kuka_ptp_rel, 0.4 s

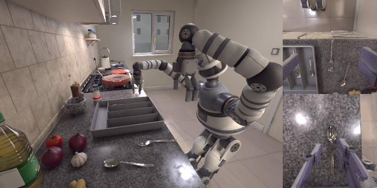R joints 151 39 59 81 -77 -103 -56, 467 -337 970, 0 -35 -94, -100 3 -1, 36. L joints 170 33 71 78 -44 -114 47, 356 196 1135, 0 0 -100, 0 100 0, 120. Torso joints 389. Camera 621 655 1340, -18 -91 -37, -98 20 -2

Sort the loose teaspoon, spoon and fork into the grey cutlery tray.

R: PTP_REL {A1 -0.23, A2 0.43, A3 -0.40, A4 1.00, A5 -0.17, A6 0.74, A7 0.59}
